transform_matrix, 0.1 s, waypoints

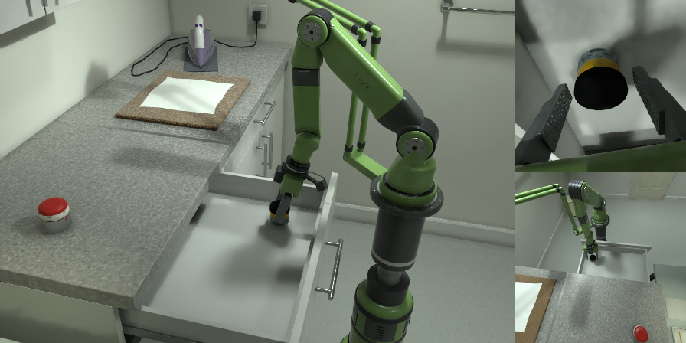R 202 -241 39, 22 -16 -96, 58 81 0, 75. Camera 784 638 844, -42 -73 -54, -87 50 0
matrix: -0.783 0.579 0.225 0.202 0.557 0.815 -0.159 -0.241 -0.275 0.001 -0.961 0.039; gripper: 0.075

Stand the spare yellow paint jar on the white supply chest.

matrix: -0.784 0.579 0.225 0.202 0.557 0.815 -0.159 -0.243 -0.276 0.000 -0.961 0.028
